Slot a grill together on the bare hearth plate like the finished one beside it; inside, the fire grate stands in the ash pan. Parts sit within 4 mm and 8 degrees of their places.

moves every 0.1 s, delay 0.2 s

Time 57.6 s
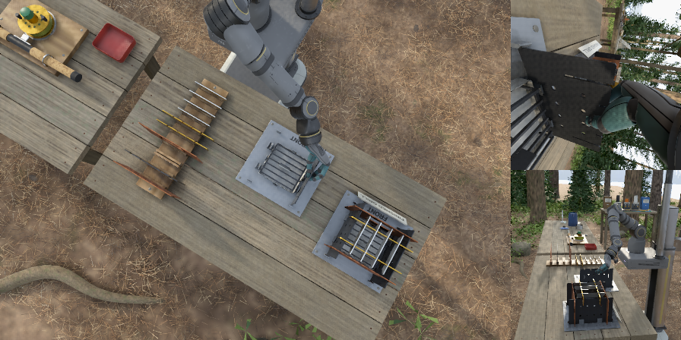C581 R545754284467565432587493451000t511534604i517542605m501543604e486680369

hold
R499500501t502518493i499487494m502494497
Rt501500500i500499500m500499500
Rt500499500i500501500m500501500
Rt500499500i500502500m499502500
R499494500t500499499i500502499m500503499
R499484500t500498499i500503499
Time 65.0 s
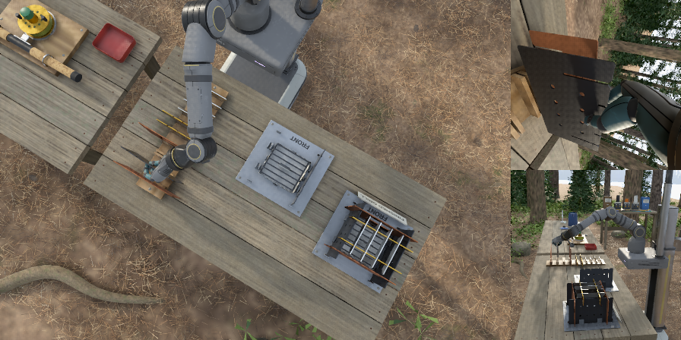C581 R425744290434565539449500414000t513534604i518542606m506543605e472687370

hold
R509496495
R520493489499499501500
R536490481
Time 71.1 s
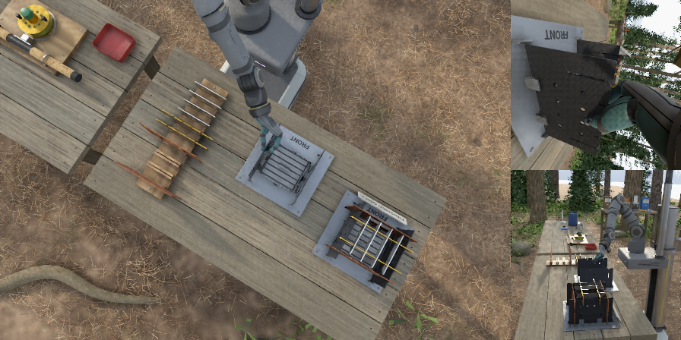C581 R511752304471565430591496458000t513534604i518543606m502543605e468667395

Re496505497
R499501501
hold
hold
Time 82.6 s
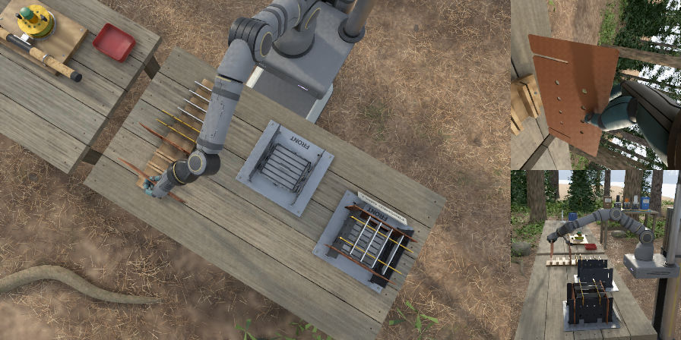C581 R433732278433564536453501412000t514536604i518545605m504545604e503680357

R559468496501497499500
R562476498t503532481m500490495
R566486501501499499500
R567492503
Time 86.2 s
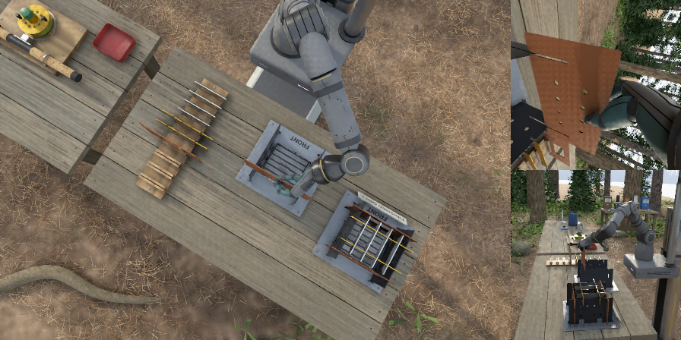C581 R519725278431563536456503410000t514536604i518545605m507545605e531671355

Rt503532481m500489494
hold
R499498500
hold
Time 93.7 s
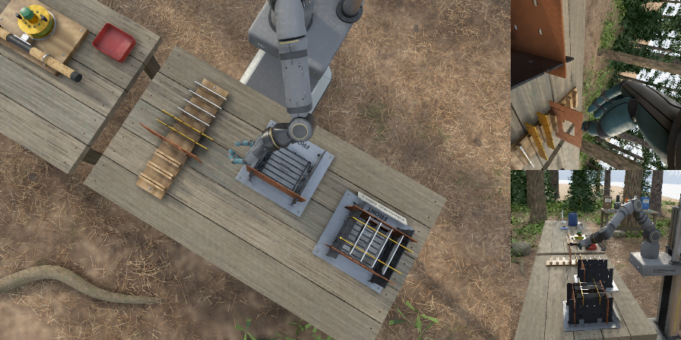C581 R484735302431563537453500412016t512525605i518553605m503554605e518668379

R433500512500502499500
R432500512500502499500
R433502512500502500500
R436505511500502500500
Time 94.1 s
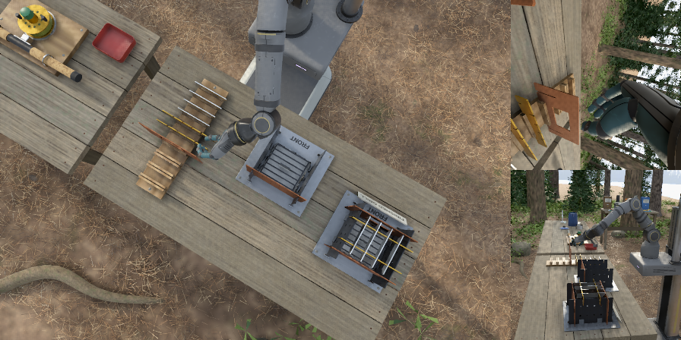C581 R464736306433564538451500413016t512525605i518553605m503554605e514668381

R443511510
R459518507
R476525505499501500500
R490529502
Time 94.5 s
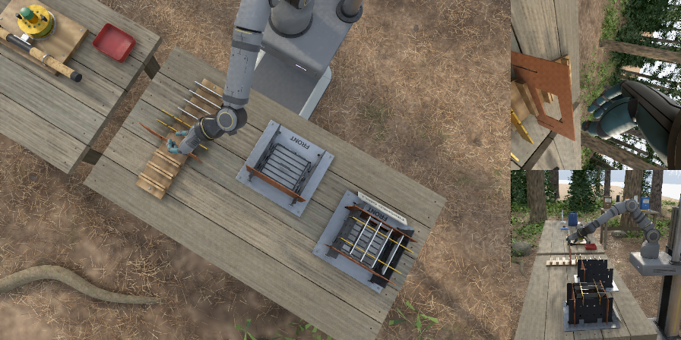C581 R443737309434564539449501414016t512525605i518553605m503554605e507670382

R496529501
R499524500
R500517500
hold
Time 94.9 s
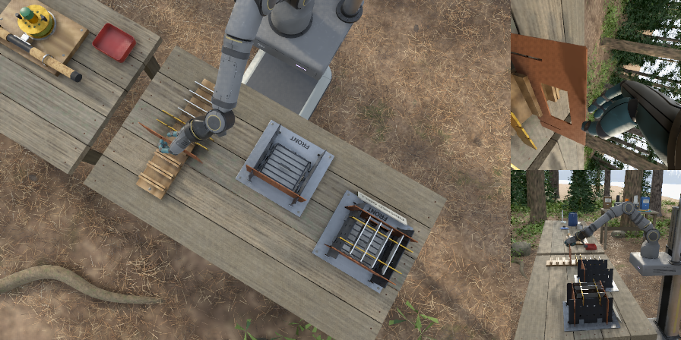C581 R437746311434564540448500414016t512525605i518553605m503554605e503675379

hold
hold
hold
hold
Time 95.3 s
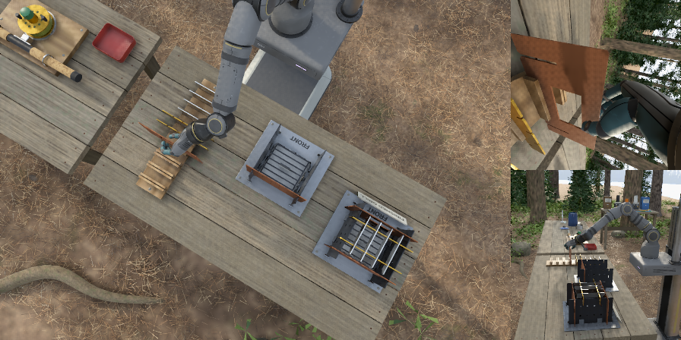C581 R437750310434564540448500414016t512525605i518553605m503554605e503676378

hold
R500500500
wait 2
R501502499t500505500i500494500m500495500
R501503499500499500500
Rt500505500i500494500m500495500
Rt500505500i500494500m500495500
Rt500505500i500494500m500495500
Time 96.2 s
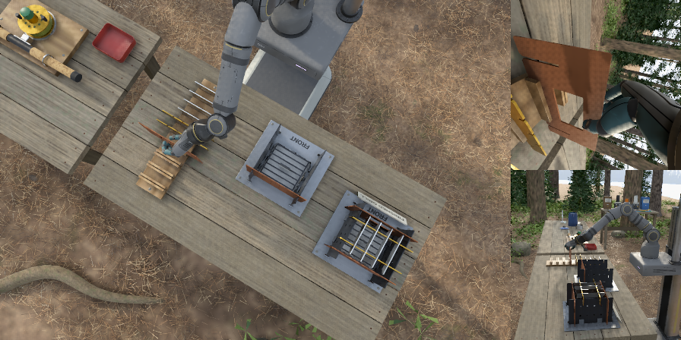C581 R437751310434564539449500414008t513529605i518549606m503550605e503677377

Rt500505500m500495500
Rt500505500m500495500
Rt501513495i499490496m501497498
Rt503525487i498482491m501493495
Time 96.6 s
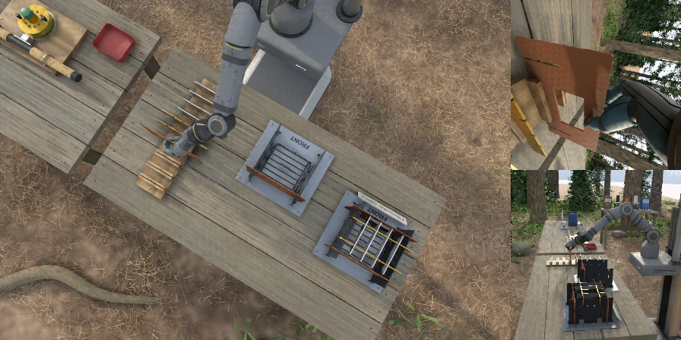C581 R437751310434564539449500414000t513532605i518545606m503545606e503677377

Rt505534479i497476486m501490493
hold
Ri497476486m500489494
hold
R500498500
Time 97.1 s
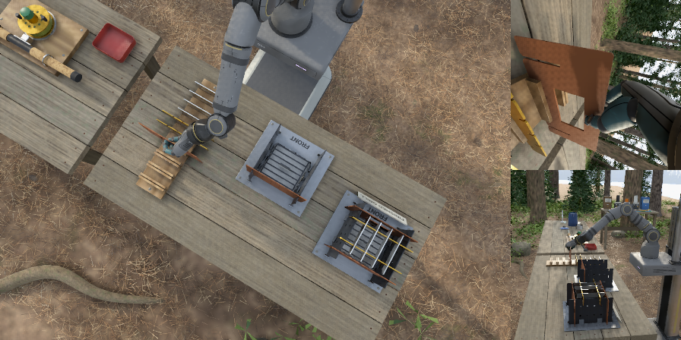C581 R437751310434564539449500414000t513535604i518543606m504544604e503677377

R500493500
R500486500
R500479501
R500476501
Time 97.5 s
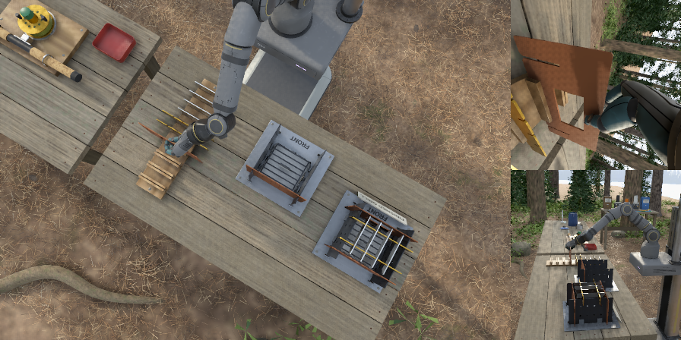C581 R437751310434564539449500414000t513535604i518543606m507544604e503676378

R500480500
R501485500
hold
R500495500
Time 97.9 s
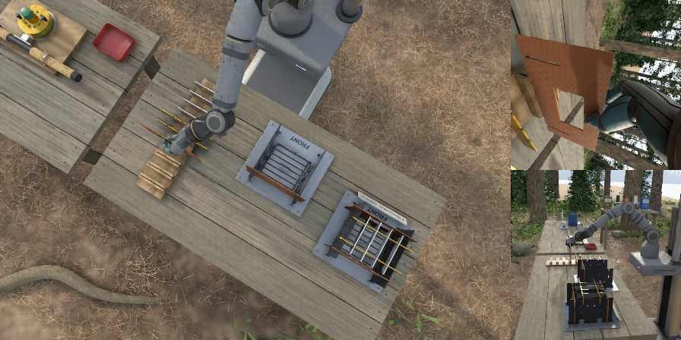C581 R437744310434564539449500414000t513535604i518543606m507544605e504674380

Rt505532481i497476487m497488493
hold
hold
hold
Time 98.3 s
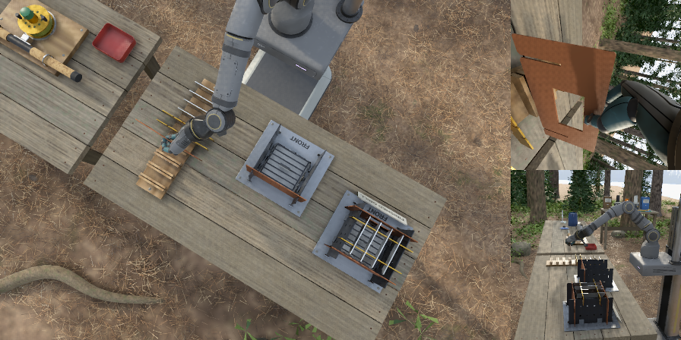C581 R437743310434564539449500414000t513535604i518543606m505544605e504673380

R509491499m501490494
R518482497499500501500
R533469495498499501500
R543460493498499502500t505532480m497488493
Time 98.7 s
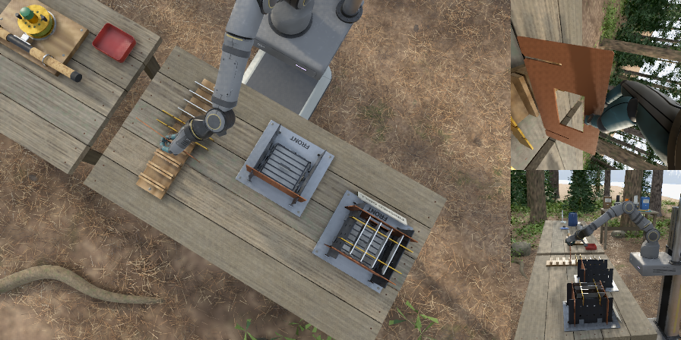C581 R438742310434564539449500414000t514535604i518543606m506544605e505672381

R550454493498499502500
R554452492498499503500
R557455493497499503500
R561461494
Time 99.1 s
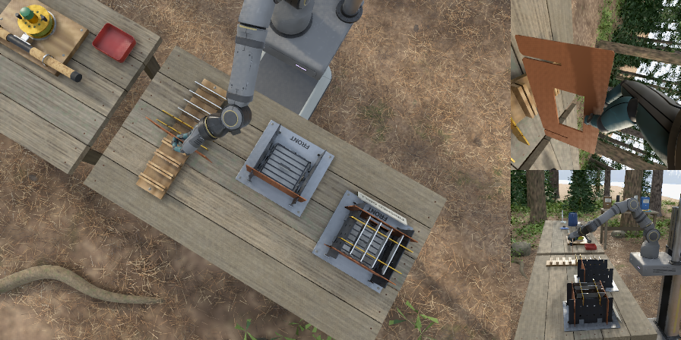C581 R450731308432564537450497413000t514535604i518543606m505544605e511667384

R566472497m500489493
R569482499499499501500
R571490502m500490494
R573495503i497475486m503493496
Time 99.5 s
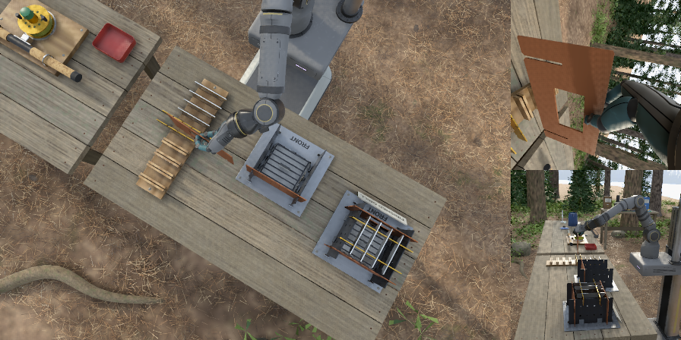C581 R470718305430563534451493413000t514535604i518543606m504544605e519662387

R573497503
R573498503
R572498503t504532481m501491495
R572498504
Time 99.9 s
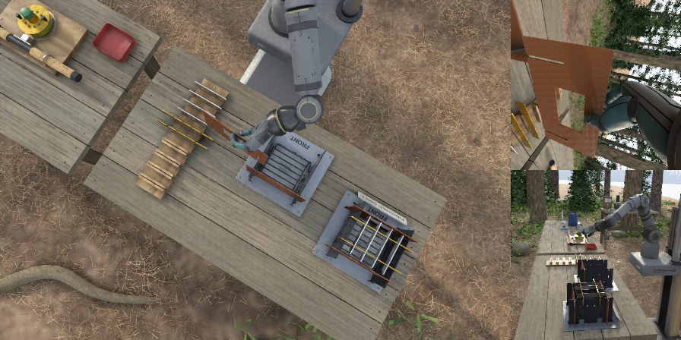C581 R494716306429563533452492413000t514535604i518543606m503544604e525661388

R572498504
R571499504
R563504503
R551509503
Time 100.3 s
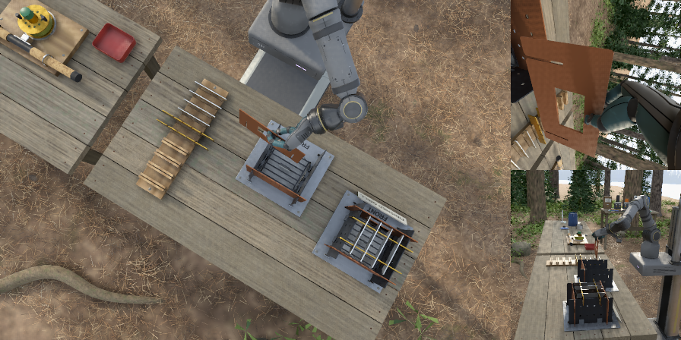C581 R518715307429563533452493413000t513535604i518543606m501544604e531663383

R532513502
R515514501
hold
R500505500
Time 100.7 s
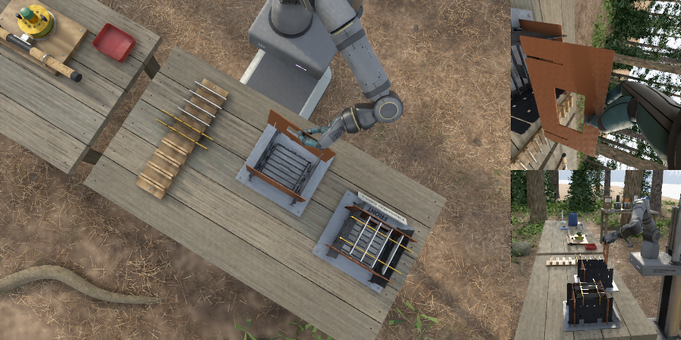C581 R537718307430563533452493413000t513535604i518543606m501544604e537667378

hold
hold
hold
R499500501500497499500
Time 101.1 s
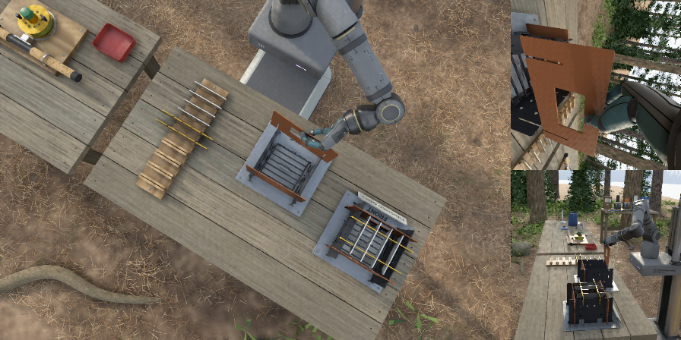C581 R538721307430563534452493413000t513535604i518543606m501544604e537668376

R499502502500495499500
R499503502499494499500t503532481
R499502502499495499500
R499502501
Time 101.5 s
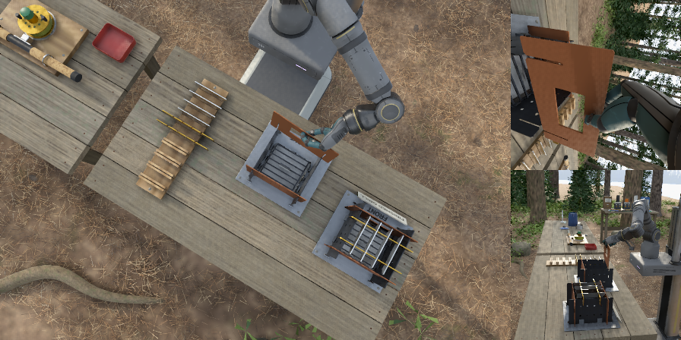C581 R538721307429563532454493411000t513535604i518543606m501544604e537668377

R499503501500498499500
R499505501
R499505501
hold
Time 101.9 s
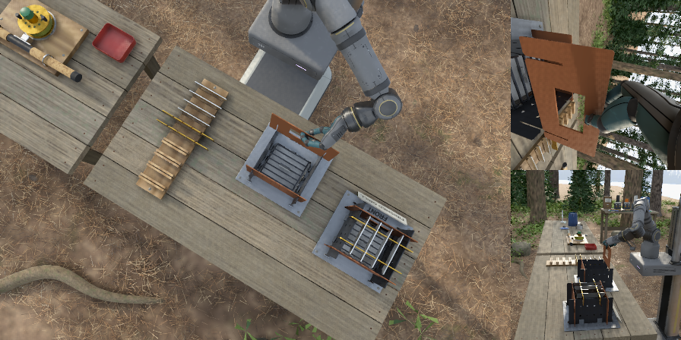C581 R538723308428564528458493410000t513535604i518543606m501544604e536666379

R499501500
hold
hold
hold
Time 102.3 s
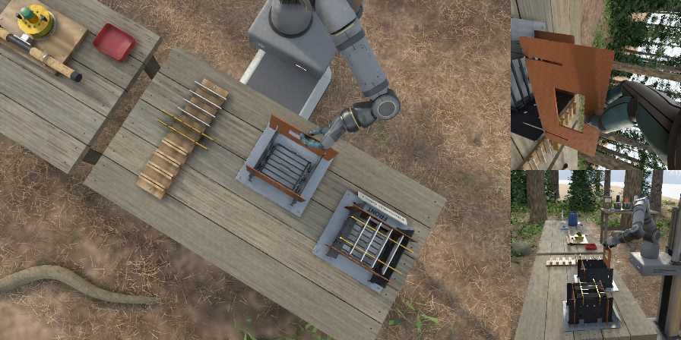C581 R538724308428564528458493409000t513535604i518543606m501544604e536667378

R499511501
R500522500t502532481i497474485m503490495
R499530500
R499528500
R499523500
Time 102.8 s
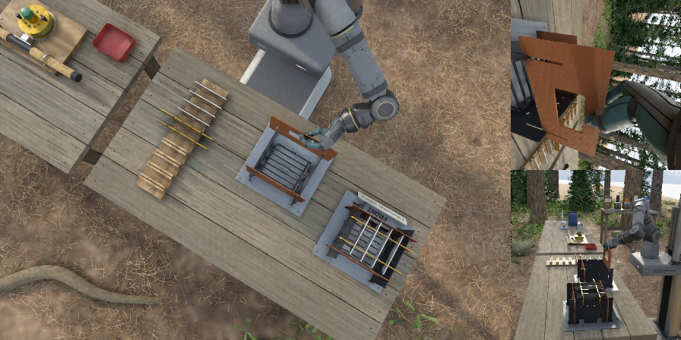C581 R538727308428564528458493409000t513535604i518543606m501544604e536667377

R499517500
R499512500
R499507501
R499506501
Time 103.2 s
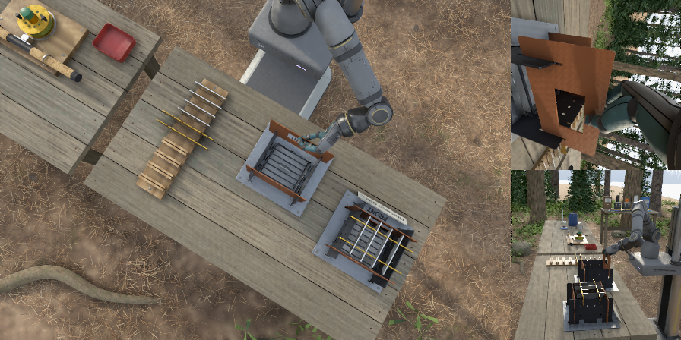C581 R538736308428564528458493409000t512535604i518543606m501544605e537670374

R500505501
hold
hold
R499499500
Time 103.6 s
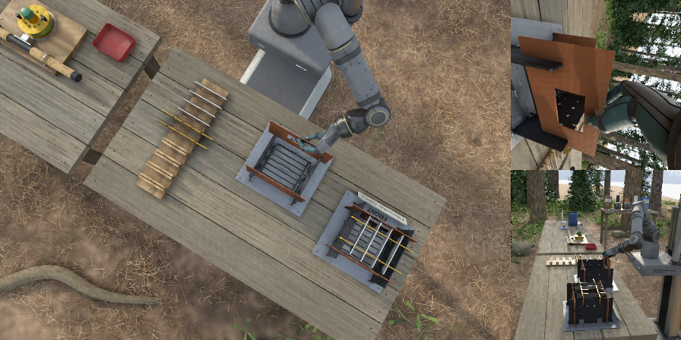C581 R538739308428564528458493409000t512535604i518543606m501544605e537671373

Rm503489494
hold
hold
R499507500m500490495
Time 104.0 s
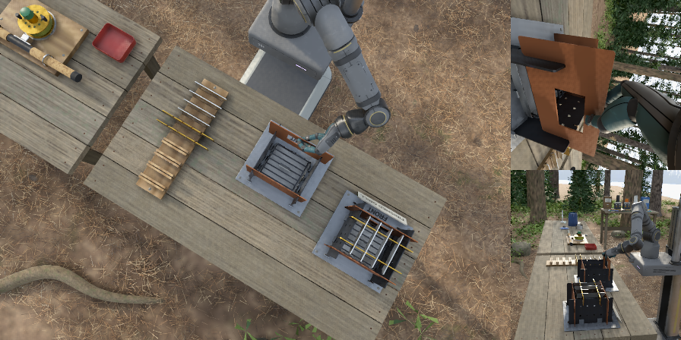C581 R538740308428564528458493409000t512535604i518543606m503544605e537671373

R499515500
R499524500
R499527500501500499500
R499526500
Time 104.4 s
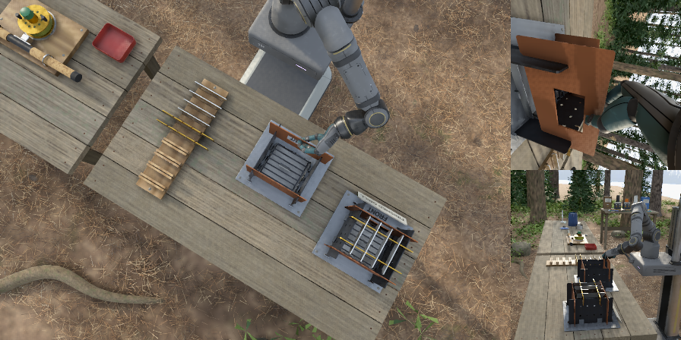C581 R538742307428564528458493409000t513535604i518543606m506544605e537672372

R499522500
R499516500
R499510500
R499505500
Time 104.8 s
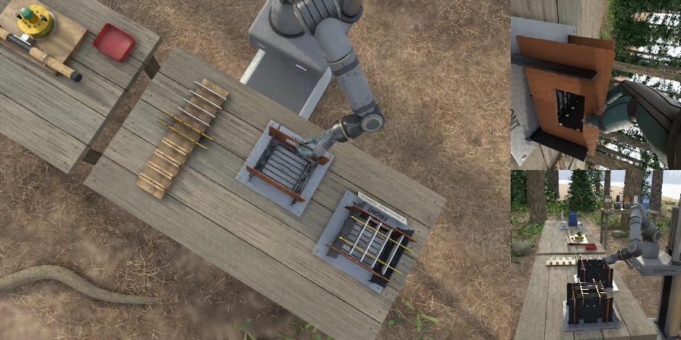C581 R538750307429564528458494409000t513535604i518543606m507544605e538676368

hold
hold
R499502500t502525487i498480490m498492495
Rt501509497i499493498m499497499
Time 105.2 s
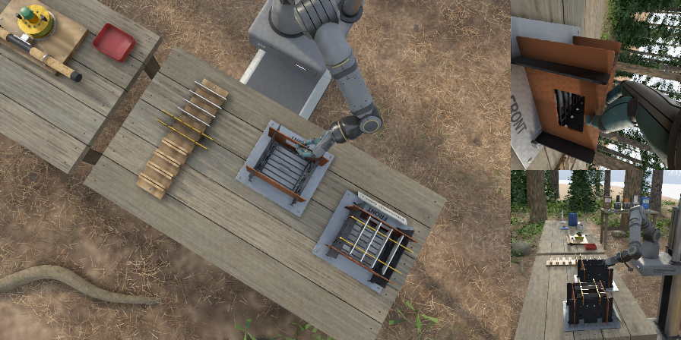C581 R538753307429564528458493409000t512534604i518543606m506544605e538677367

Rt500499500i500501500m500501500
R499499500i500501500
R499490500t501499500i500502500m501502500
R498479501t501499499i500505501m501503500
R494467501t500496499i500509499m501506500
R487462502t500493499i500510498m500508500
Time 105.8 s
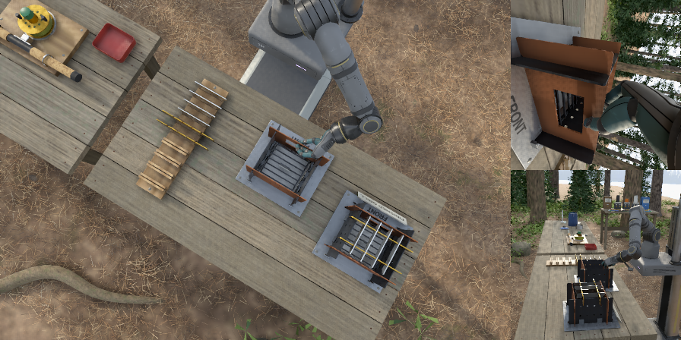C581 R538752307429564528458494409001t512531605i517544606m507545605e538677367

R469466504501501500500t500494500i500511499m498506500
R450474507501502500500t500497501i500506500
R435484509502503500500i500502501m497501500
R429491509
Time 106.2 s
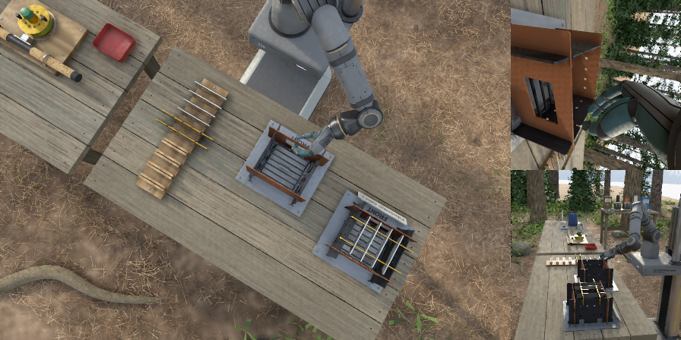C581 R532741308429564529458494410015t512525604i517553605m506553605e535671373

R428496509501503499500
R427499510501503499500
R427501510501503499500
R426501510502503499500
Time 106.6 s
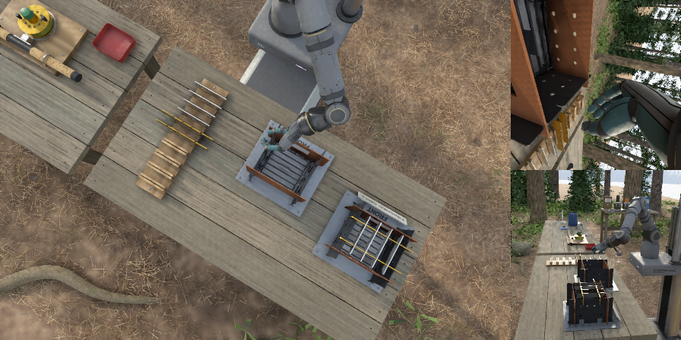C581 R509738311430564532455496411016t512525605i517554605m504553605e528665381

R427502510
R427503510502503499500
R428507510
R429513509501502499500
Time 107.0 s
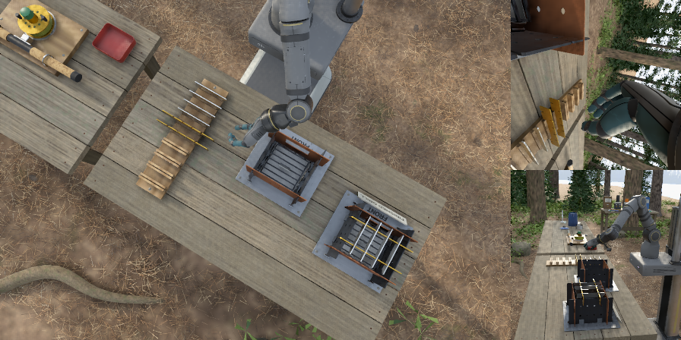C581 R485738314432564535452498412016t512525605i517553605m504553605e522662386

R432523509e473511494
R436532508501501500500
R440540508501501500500
R446543507500501500500
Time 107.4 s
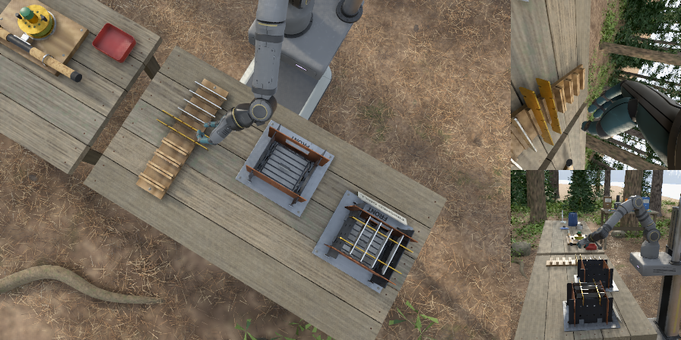C581 R462743318434564538450500413016t512525605i517553605m504553605e516664386

R458544506
R472543504
R485539502500500500500
R493535501
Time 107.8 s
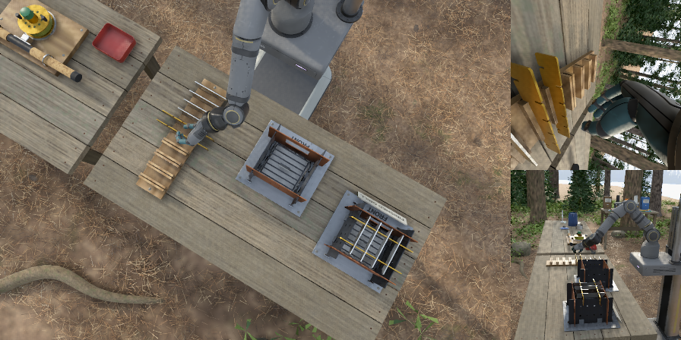C581 R446757320434564539449500414016t512525605i517553605m504553605e506671381

R498527501
R500519501
R500510500
hold
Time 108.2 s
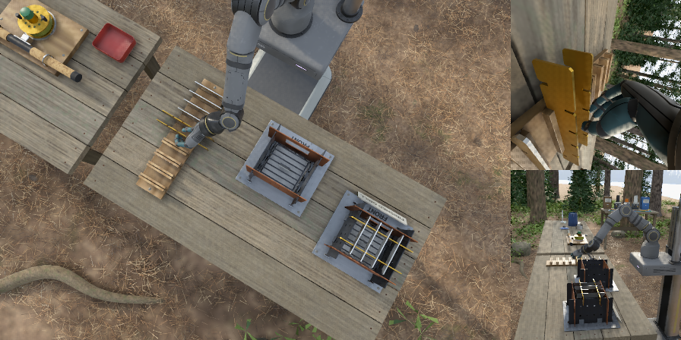C581 R443769320434564540449500414016t512525605i517553605m504553605e502678376

hold
R500500500
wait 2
R500501500t500506500i500495500m500495500
R500502500
Rt500506500i500494500m500495500
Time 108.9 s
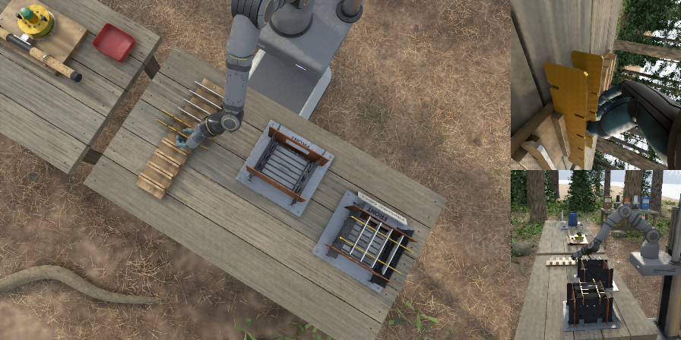C581 R443770320434564539449500414016t512525605i517553605m504553605e502680375

R500501500t500506500i500494500m500495500
Rt500506500i500494500m500495500
Rt500506500i500494500m500495500
Rt501507497i500495498m500498499
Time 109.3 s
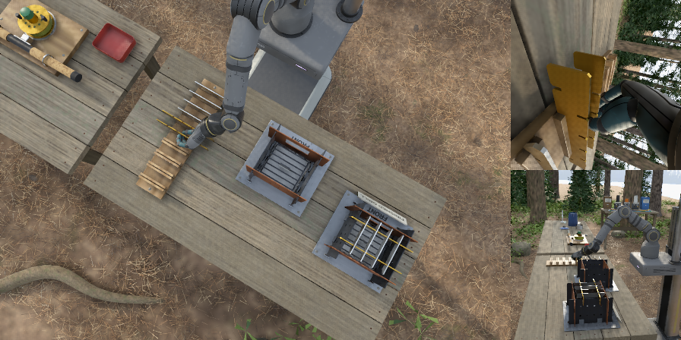C581 R443771320434564539449500414004t513531605i517548606m504548605e502680375

Rt503520490i499487493m500495496
Rt505532481i498480488m500491493
Rt505534479i498478487m501490494
Rt505533480i498478487m501489494
